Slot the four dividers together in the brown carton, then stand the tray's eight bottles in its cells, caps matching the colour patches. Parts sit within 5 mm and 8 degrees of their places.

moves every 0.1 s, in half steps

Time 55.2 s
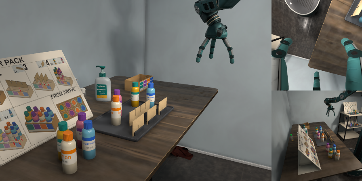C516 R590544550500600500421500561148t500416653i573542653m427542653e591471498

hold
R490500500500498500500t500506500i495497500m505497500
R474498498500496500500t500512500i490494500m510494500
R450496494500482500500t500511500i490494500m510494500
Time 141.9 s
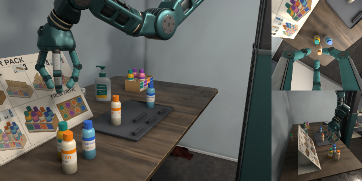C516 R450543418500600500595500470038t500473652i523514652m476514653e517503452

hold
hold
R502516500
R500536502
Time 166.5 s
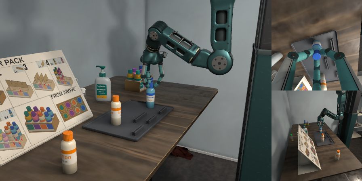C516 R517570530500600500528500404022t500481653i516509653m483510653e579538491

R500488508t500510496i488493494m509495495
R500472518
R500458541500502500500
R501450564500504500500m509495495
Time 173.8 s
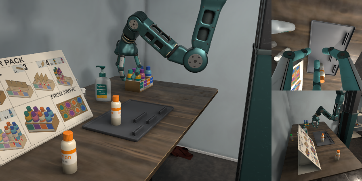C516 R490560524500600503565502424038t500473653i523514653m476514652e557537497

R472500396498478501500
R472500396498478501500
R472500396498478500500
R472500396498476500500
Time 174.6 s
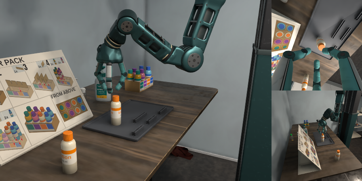C516 R478560478500600502587500451038t500473653i523514653m476514652e547534486

R474498397498478501500
R474498397498478500500
R472500396498478500500
R472500396498478500500
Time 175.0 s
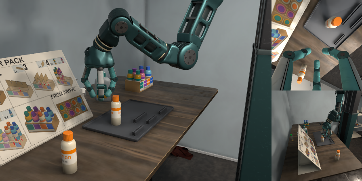C516 R471560452500600501595500468038t500473653i523514653m476514652e539530476

R472500396498476501500
R472500396498476501500
R472500396498478500500
R472498396498480500500
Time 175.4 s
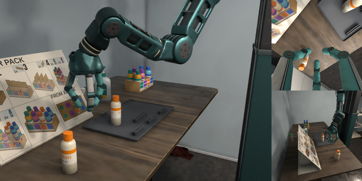C516 R465560429500600501599500485038t500473653i523514653m476514652e532522464

R474498399498482501500
R475498401498486501500
R478500416500492502500
R482500438500496502500
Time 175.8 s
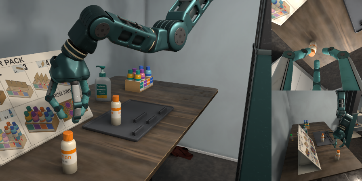C516 R459560408500600501600500496038t500473653i523514653m476514652e525510452

R489500462
R496498484
hold
hold
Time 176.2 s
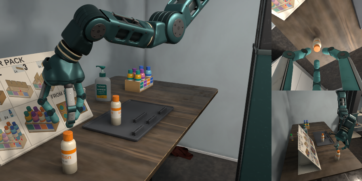C516 R457560403500600501600500497038t500473653i523514653m476514652e523506448

hold
hold
hold
R500502500
hold
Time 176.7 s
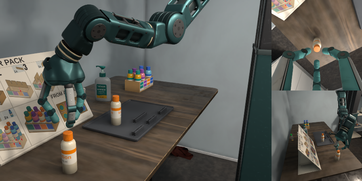C516 R458560403500600500600500497038t500473653i523514653m476514652e523506448

hold
R500510502
R500522502
R501534502
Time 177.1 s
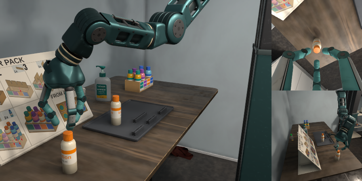C516 R457563403500600500600500497038t500473653i523514653m476514652e523506448

R500540500t500503500i497499500m502499500
R500536500t500505500i496497500m504498500
R500526500498500500500t500505500
R500514500t500505500i495497500m504498500
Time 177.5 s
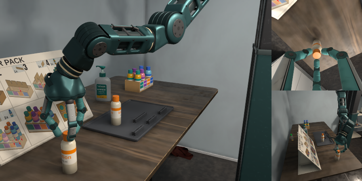C516 R458570403500600500600500497031t500477653i520512653m479512652e523506448

R500506500t500505500i495497500m504498500
Rt500505500i495497500m504498500
Rt500505500i495497500m504498500
Rt500500499i500500499m504498500
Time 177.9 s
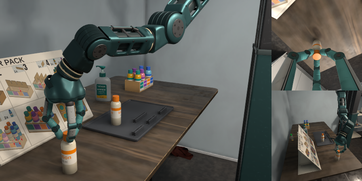C516 R457571403500600500600500497022t500481653i516510653m483510653e523506448

Rt500502499i498499499m501500500
R500498500t500506497i492496496m505497497
R500482502t500510496i488493494m509495495
R501462502t500510496m510494495
R503436511
